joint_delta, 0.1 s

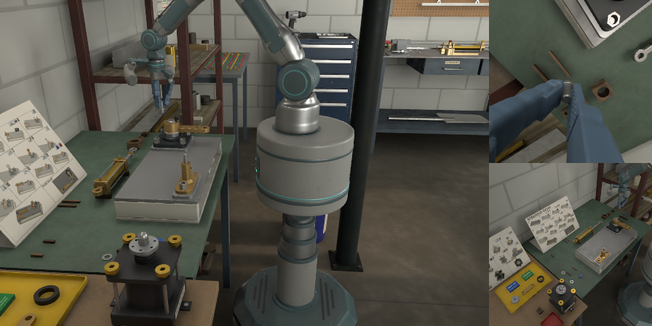R joints 13 30 102 0 47 40, 565 -123 991, 1 -1 -100, 79 61 0, 10. Torso joints 207. Base. Camera 56 1380 1441, 11 -91 -41, -99 -12 0

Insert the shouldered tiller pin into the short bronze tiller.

R473440592505475499490 B500500500
